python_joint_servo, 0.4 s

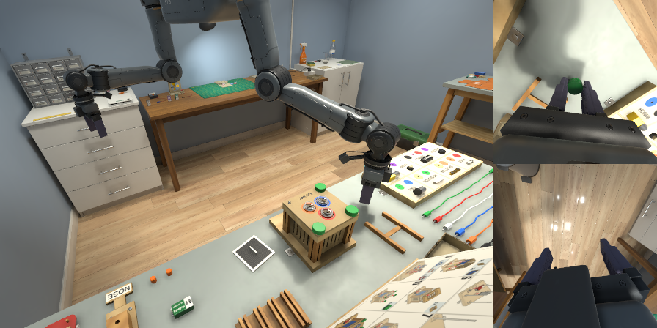R joints -5 -2 12 105 -5 -99 -8, 393 -314 174, 0 0 -100, 0 -100 0, 94. L joints -2 8 95 69 -6 -78 13, -3 669 49, 0 -1 -100, -98 -21 0, 29. Torso joints 654. Base. Camera 664 773 565, -62 -57 -54, -65 76 -5
right.servo_j([-0.094, -0.035, 0.218, 1.828, -0.084, -1.730, -0.137])
right.gripper.move(0.094)
left.servo_j([-0.040, 0.145, 1.665, 1.205, -0.110, -1.359, 0.229])
left.gripper.move(0.029)
torso.move(0.654)
base.move(0.000, 0.000, 0.000)

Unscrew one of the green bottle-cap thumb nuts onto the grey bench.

right.servo_j([-0.093, -0.034, 0.217, 1.828, -0.084, -1.730, -0.136])
left.servo_j([-0.101, 0.186, 1.622, 1.057, -0.282, -1.237, 0.021])
left.gripper.move(0.019)
